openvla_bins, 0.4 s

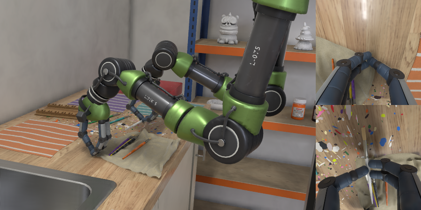R -47 53 1204, -3 96 26, 89 15 -44, 0, tips 0 -8 129, 12 8 131, -12 8 131. L -177 122 1022, -3 97 26, -93 -13 35, 0, tips 0 6 146, 12 -2 148, -12 -4 148. Base. Camera 1330, 5 -96 -27

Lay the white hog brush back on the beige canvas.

121 143 84 128 122 127 0 128 128 128 128 128 128 128 128 128 128 128 128 128 128 128 0 128 128 128 128 128 128 128 128 128 128 128 128
